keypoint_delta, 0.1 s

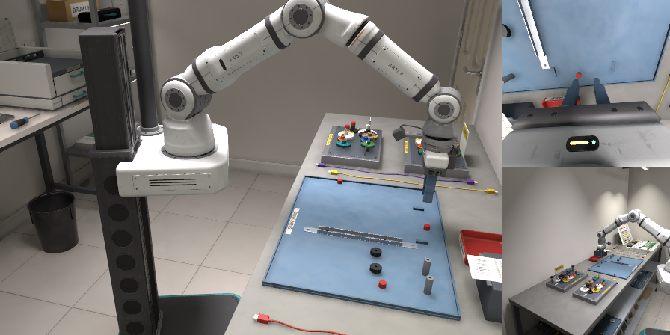R 426 523 975, -1 100 0, 28 0 96, 28. Base. Camera 615, 0 42 91, 100 0 0

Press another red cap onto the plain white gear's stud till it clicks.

R503525480500500498500501498 B500500500
